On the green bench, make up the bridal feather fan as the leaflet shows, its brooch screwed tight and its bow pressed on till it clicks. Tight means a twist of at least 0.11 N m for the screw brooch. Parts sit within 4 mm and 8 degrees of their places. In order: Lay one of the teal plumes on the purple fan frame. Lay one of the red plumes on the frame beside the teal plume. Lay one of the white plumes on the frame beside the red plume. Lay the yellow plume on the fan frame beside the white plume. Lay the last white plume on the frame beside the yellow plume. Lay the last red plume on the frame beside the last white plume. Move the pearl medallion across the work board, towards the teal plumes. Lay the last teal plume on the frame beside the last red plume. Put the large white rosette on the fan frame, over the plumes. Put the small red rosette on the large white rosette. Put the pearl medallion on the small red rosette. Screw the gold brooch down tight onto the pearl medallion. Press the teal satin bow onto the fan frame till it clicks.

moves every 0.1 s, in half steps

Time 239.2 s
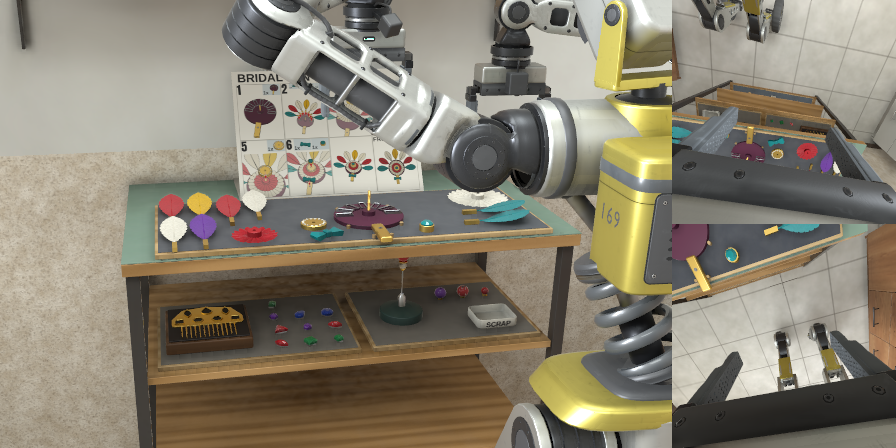C519 R573580594500600500599500514110e644535586 L511562562500600500401500485110e478522499

hold
B500500503
B501500510
B503500519
B504500529
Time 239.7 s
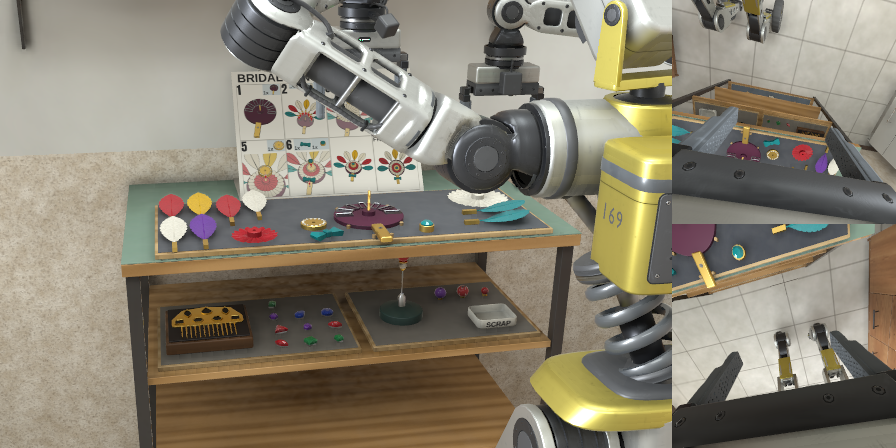C519 R569580594500600500598500518110e641535588 L508562559500600500402500481110e478522496

R498500500 L498500500 B505500538
B506500547
B507501554
B508501561
L500500498 B509500567
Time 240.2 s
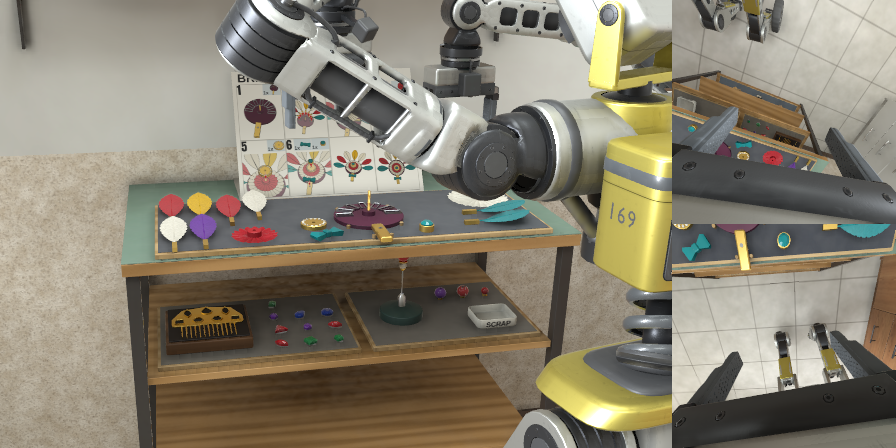C519 R549580589500600500593500538110e622535598 L496562543500600500408500462110e479522477

L500500498 B509500572
R500500500 B510501575
R498500498 B510501577
B510501579
B510501580
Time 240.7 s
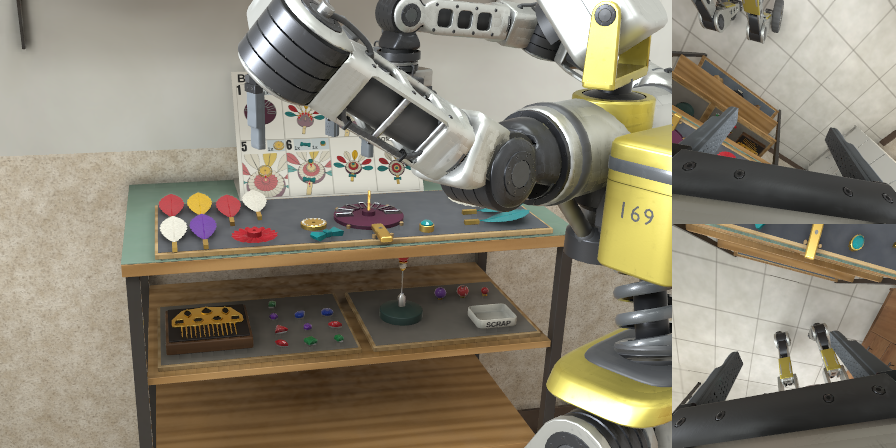C519 R522580575500600500578500563110e590535605 L485562516500600500423500436110e489522448

B510501578
B510500576
B509500573
B509501568
B508501562
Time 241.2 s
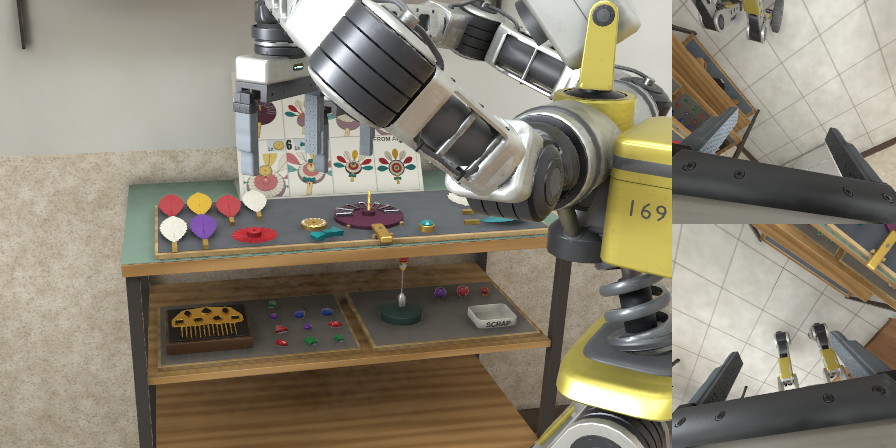C519 R502580556500600500557500582110e558535603 L483562488500600500444501417110e505522424

B507500556
B506500548
R502500502 B505500540
B504500531
L500500502 B503500522
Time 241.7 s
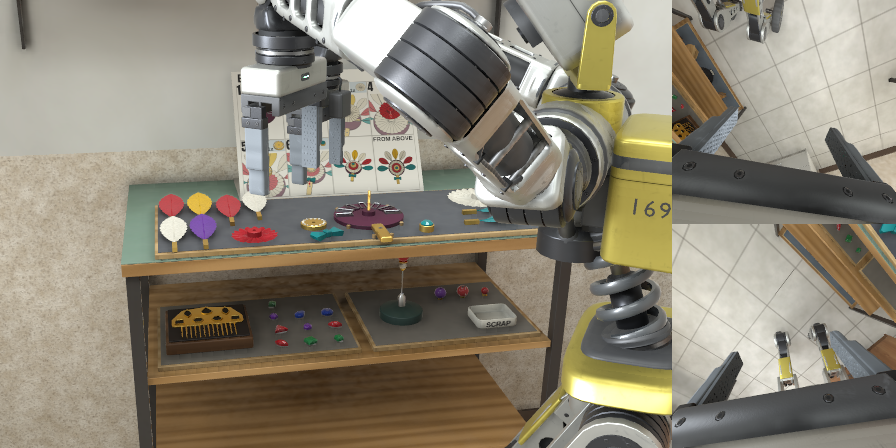C519 R493580543500600500543500590110e540535598 L485562473500600500457501410110e519522412

B502500513
R500500502 L500500502 B501500503
B502500492
B505500482
B508500472
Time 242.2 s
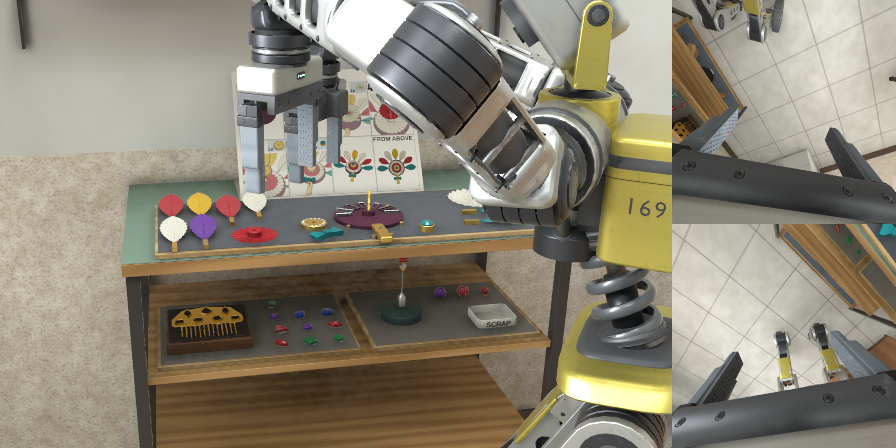C519 R492580546500600500545500589110e539535599 L483562476500600500455500410110e517522413

R500500502 L498500502 B511500463
R500500502 B514500454
R500500502 L500500502 B516499446
B518499439
L500500502 B519499433
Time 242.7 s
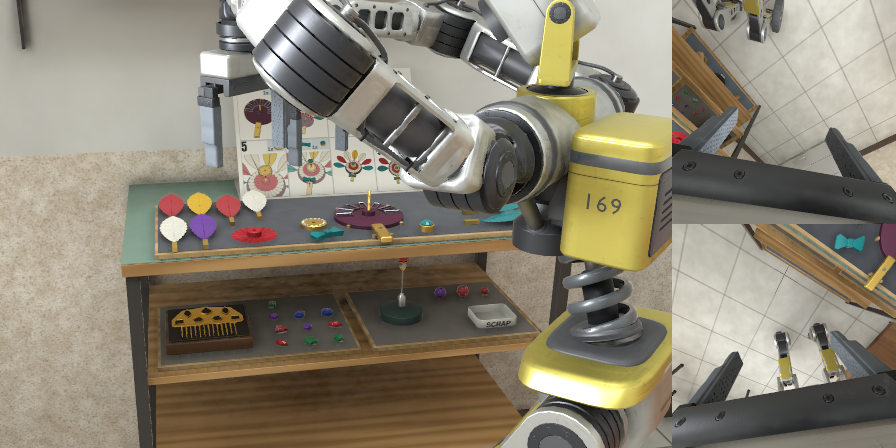C519 R494580569500600500562500578110e549535611 L471562503500600500438500421110e493522432

B521498428
L500500502 B522498425
R502500502 B522498423
B522499421
B523499422
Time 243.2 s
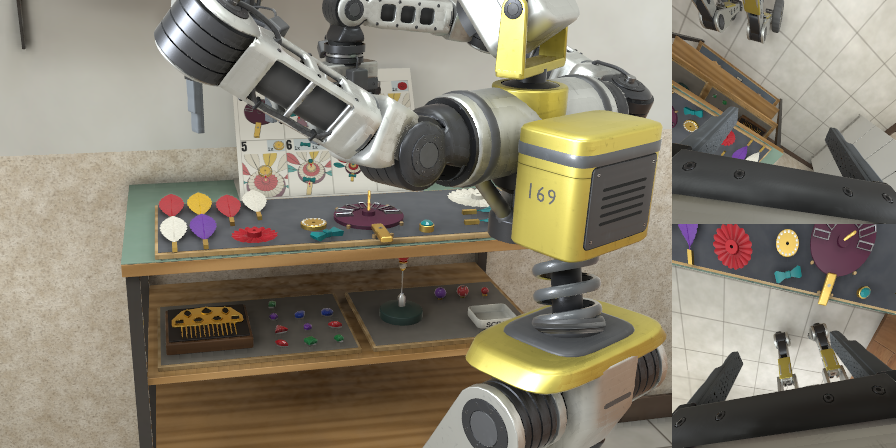C519 R505580601500600500582500557110e570535624 L463562544500600500418500443110e465521469

B522498424
B521498427
B520499431
B518499437
R498500500 B516499443
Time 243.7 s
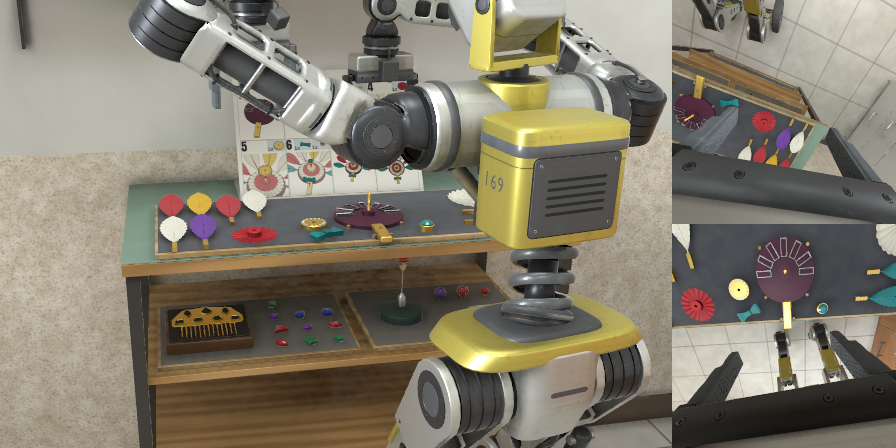C519 R521580624500600500594500535110e592535631 L466562579500600500407500464110e449521511

L500500498 B514499451
B512500460
B509500469
R498500498 B506500479
B503500489
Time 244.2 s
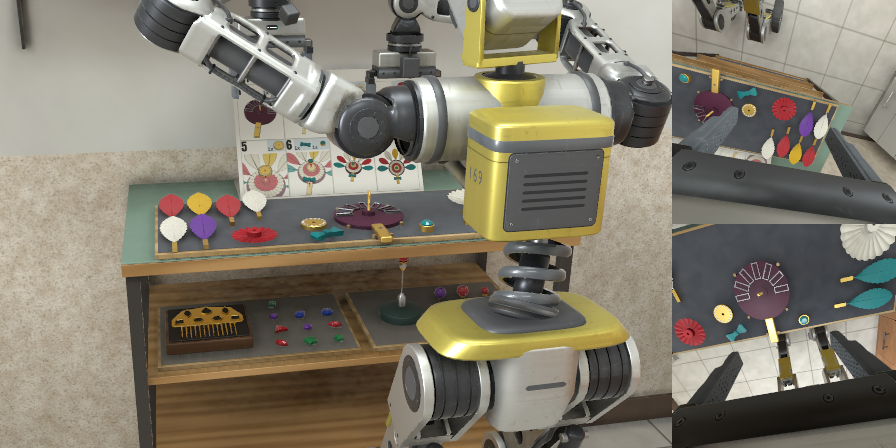C519 R533580635500600500598500521110e604535632 L473562599500600500402500478110e445522533

R498500498 L498500496
L498500498
hold
hold
R518504505500500500460
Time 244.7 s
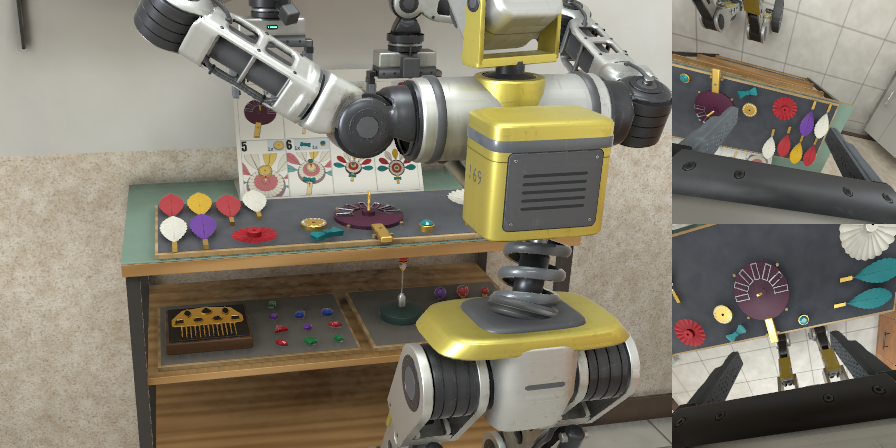C519 R533581635500600500598500521110e604535632 L472562599500600500402500478110e444522534

R538508508500500500460
R565512516500500500460
R589516523500500500468
R608520529
R618522529e615518493
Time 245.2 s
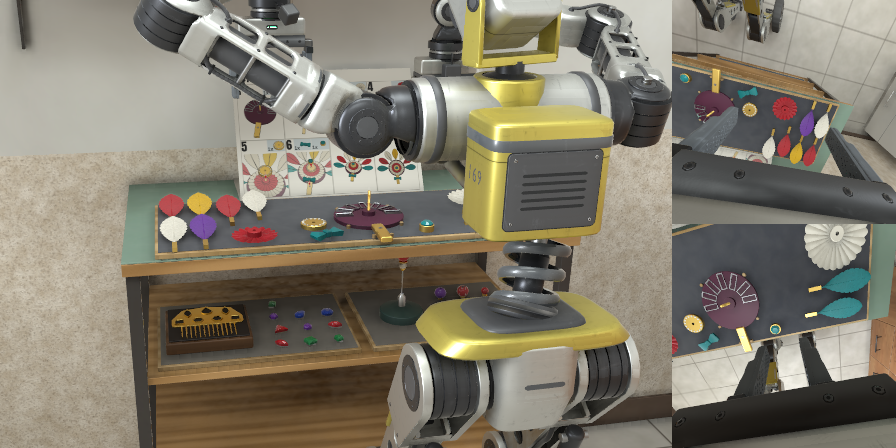C519 R556585641500600500598500521038e624539634 L472562599501600500402501478110e444522534

R620522529e613518483
R620522531e608522474
R620524531e604526466
R620524529e599528458
R622524529e591528451
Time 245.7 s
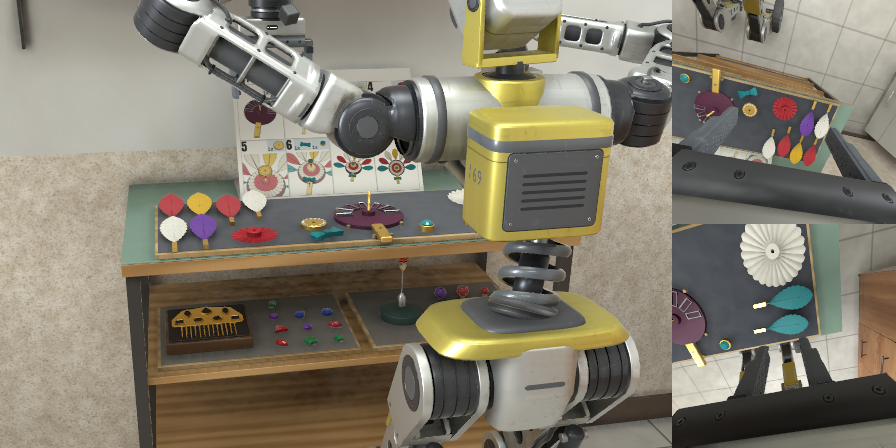C519 R589591649499600500598501521038e654545626 L472562599501600500402501478110e444522534

R622522531e583528447
R620522531e573526444
R618524529e564524444
R610522529e553522447
R599518526e539516456
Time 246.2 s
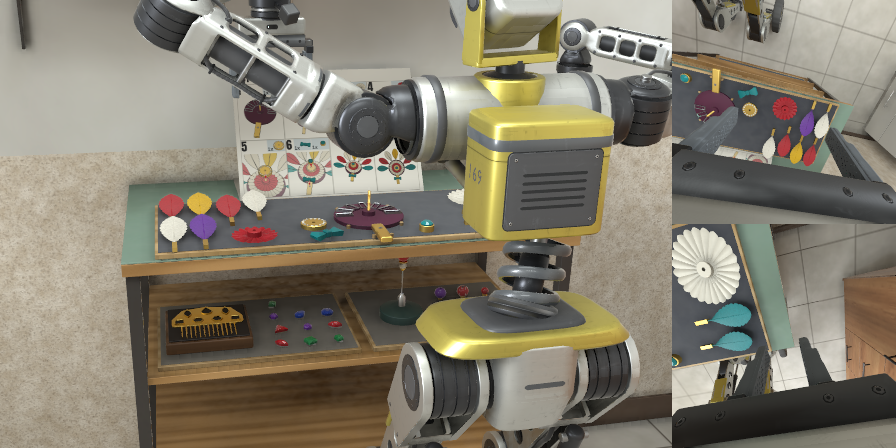C519 R621598657499600500598501521038e674553611 L472562599500600500402500478110e444522534

R573512518
R545508511
R522504505
hold
hold
hold
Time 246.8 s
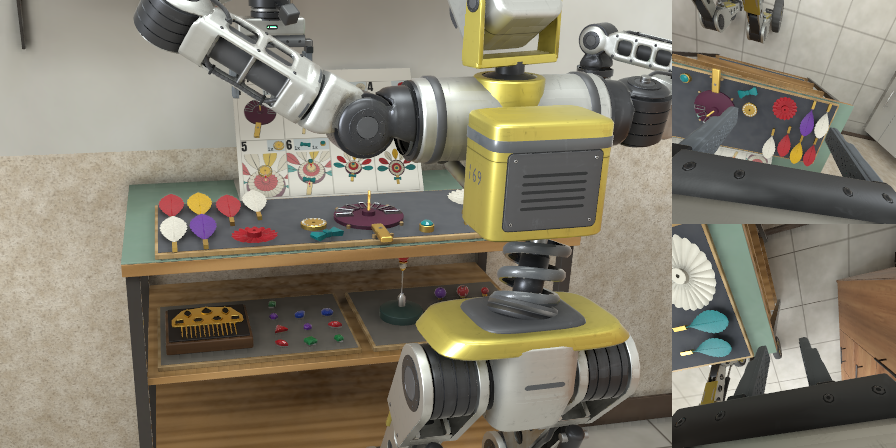C519 R630599659500600500598500521038e678554606 L472562599500600500402500478110e444522534

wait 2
L498500500500498500500
L496502500502496498500
L494502502504490494500
L490504503506486492500
L486506505509482490500
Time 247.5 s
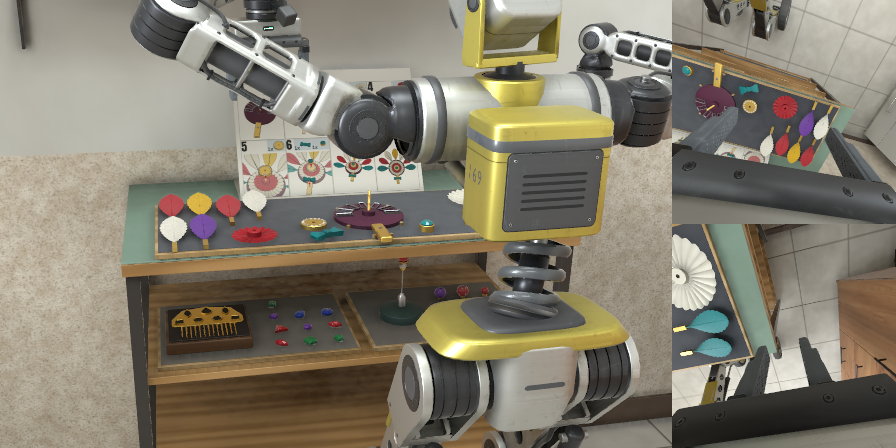C519 R630599659500600500598500521038e678554606 L471563599504600503404504472110e443525532

L486508507511476487500e487530481
L483510509511472485500e485536479
L483512511511470481500e483546481
L485516515513468477500e481558485
L487518519514464475500e481564485
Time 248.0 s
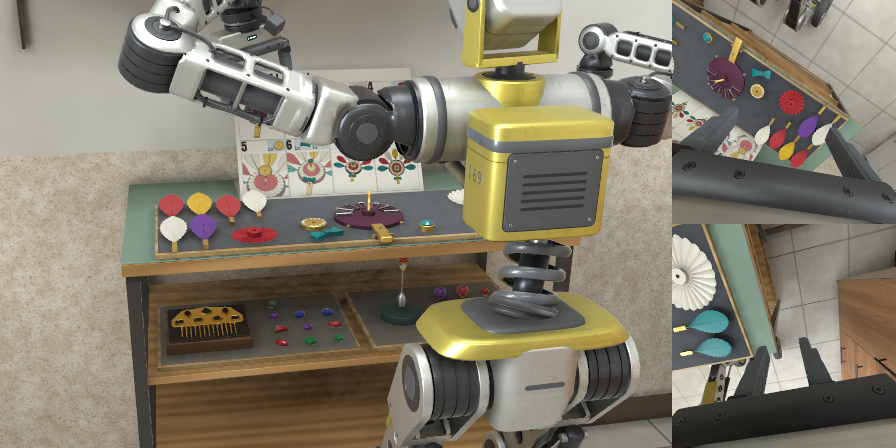C519 R630599659500600500598500521038e678554606 L467566602518597517417524449110e438537527

L491520523512464471500e483568491
L498522530510464467500e484574499
L506524536508464464500e485582509
L515524543506466462500e489584519
L527522550506470460500e492586532
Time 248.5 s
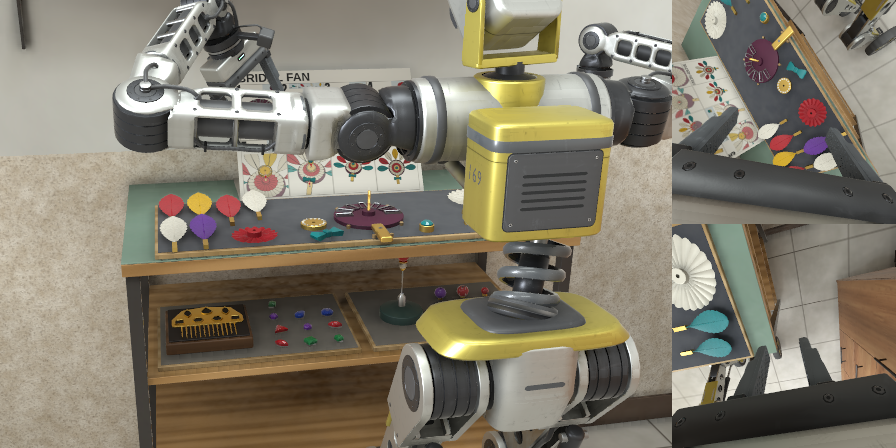C519 R630599659500600500598500521038e678554606 L467572611539585534451551429110e434558529

L541518557503474458500e497588546
L556512566501478456500e502582558
L570506568497482456500e510574573
L582506567489486455500e517568583
L594510566478492459500e524556596
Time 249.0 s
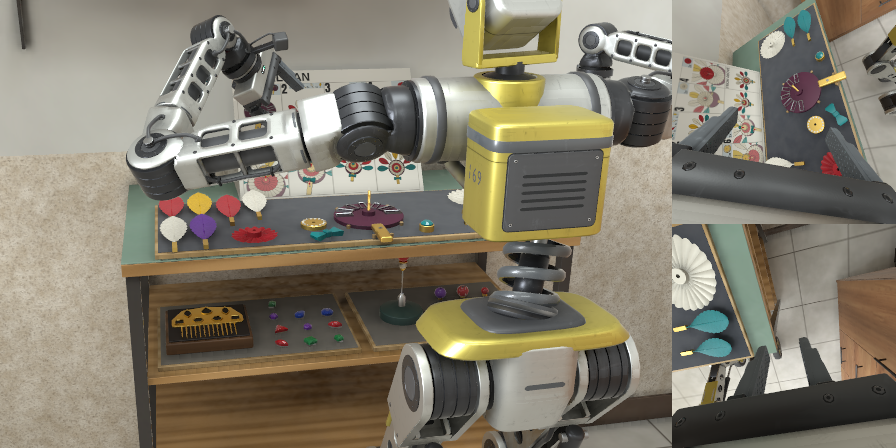C519 R630599659500600500598500521038e678554606 L484576628563565542490560421110e436579546

L607520561468496464500e532544602
L617528551462500472500e538530602
L626532542457504481500e546516605
L632530530456508491500e552504605
L635530520458508499500e558490602
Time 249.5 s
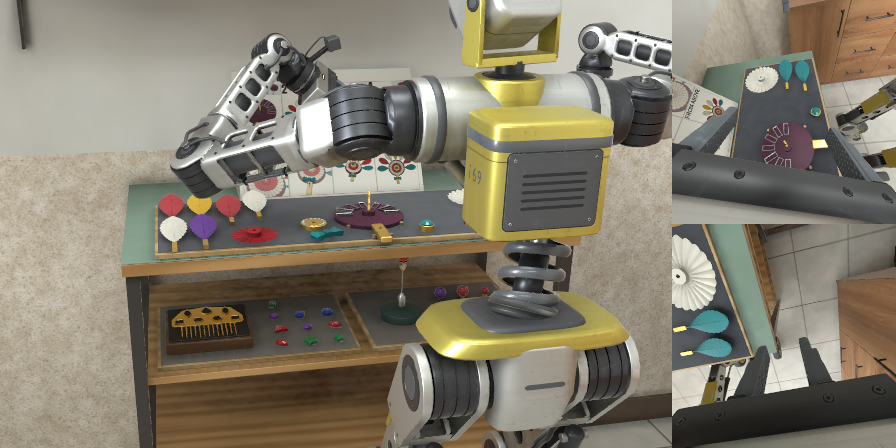C519 R630599659500600500598500521038e678554606 L513582641577560521500532405110e448586576

L634532510459506510500e562480596
L628532500465506518500e567468590
L619534491468504524500e569462580
L607538484472500530500e570454570
L591542481478498535500e568450560
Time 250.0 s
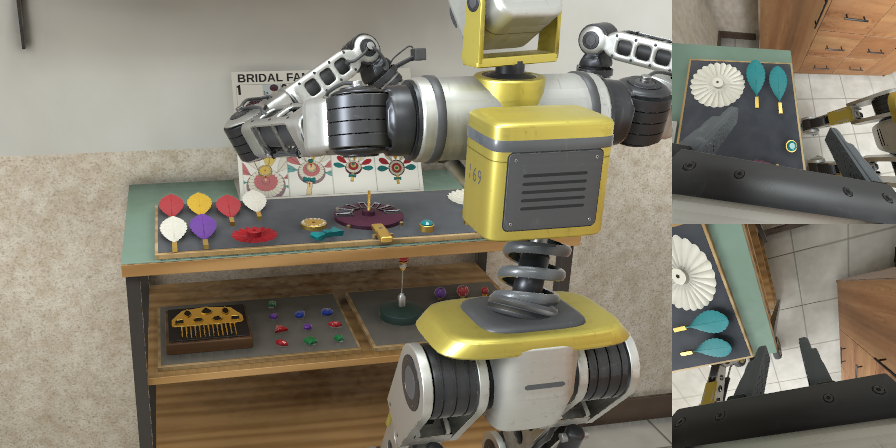C519 R630599659500600500598500521038e678554606 L552592641564576492494494400110e467577600

L577542483486496537500e571448552
L563542484490494539500e571444544
L549540487496492540500e566444534
L535538492500490538500e563450526
L524536495504490536500e559454518
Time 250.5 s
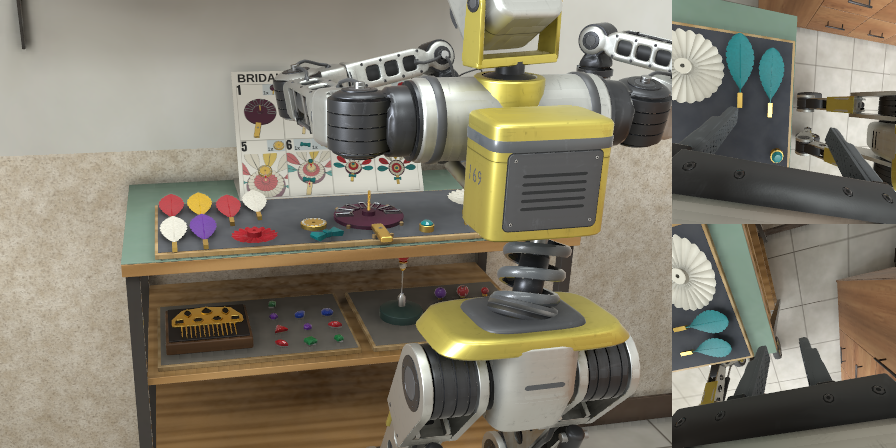C519 R630599659500600500598500521038e678554606 L568604637533594488504485401110e486562611

L516532499506490532500e553460513
L510526503508490529500e548466509
L506522504508490527500e542468505
L502516506509490523500e536468502
L500512506507492516500e530478502
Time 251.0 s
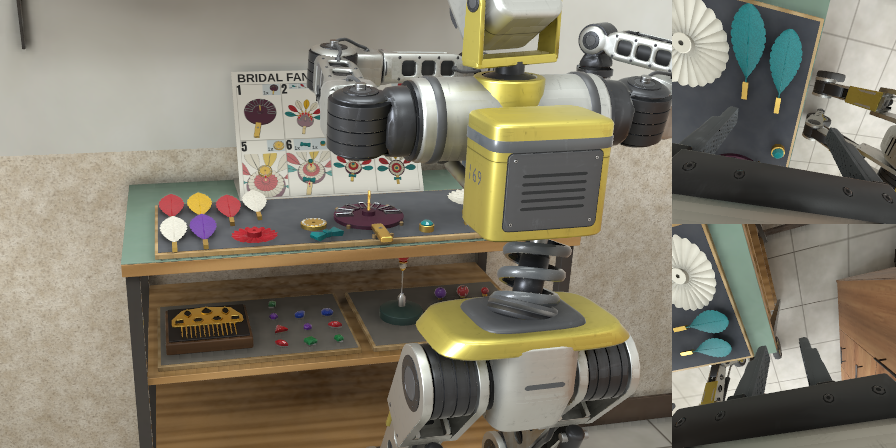C519 R630599659500600500598500521038e678554606 L571611638507600496517495402110e499552614

L498510506505496512500e524486501
L498506504504498508500
L500502500504498504500
L500500500
hold
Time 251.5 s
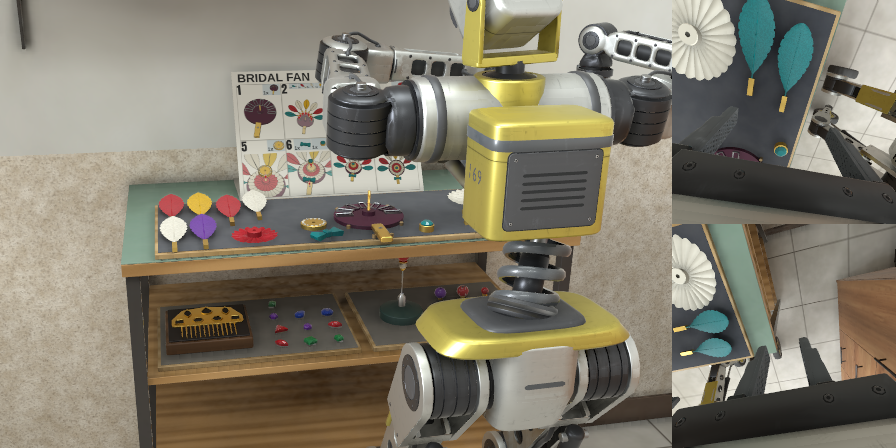C519 R630599659500600500598500521038e678554606 L570612639500600500520500402110e503550614

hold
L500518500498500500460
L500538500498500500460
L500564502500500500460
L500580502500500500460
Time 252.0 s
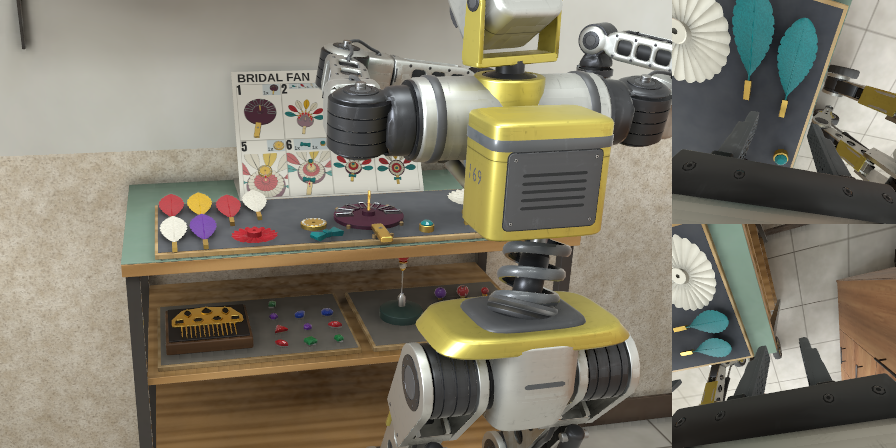C519 R630599659500600500598500521038e678554606 L570620639500600500520500402062e503554614

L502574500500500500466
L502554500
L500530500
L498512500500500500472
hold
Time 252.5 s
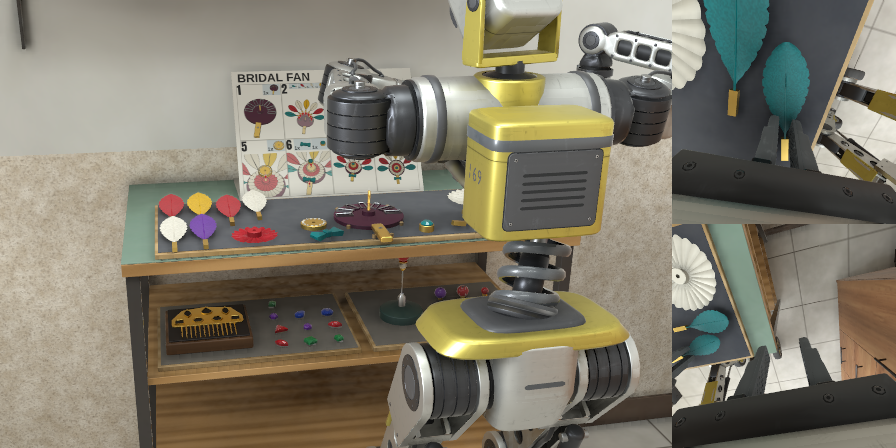C519 R630599659500600500598500521038e678554606 L570633639500600500520500402000e504561614

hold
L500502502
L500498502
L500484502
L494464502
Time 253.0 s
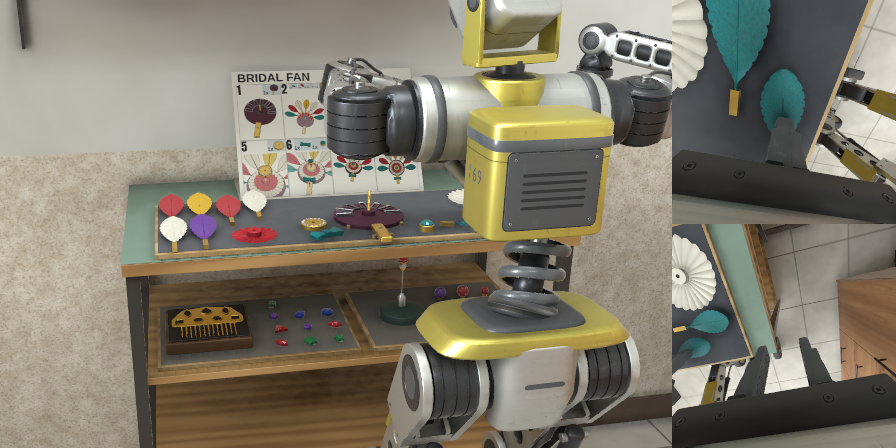C519 R630599659500600500598500521038e678554606 L570631639500600500520500402000e504561614

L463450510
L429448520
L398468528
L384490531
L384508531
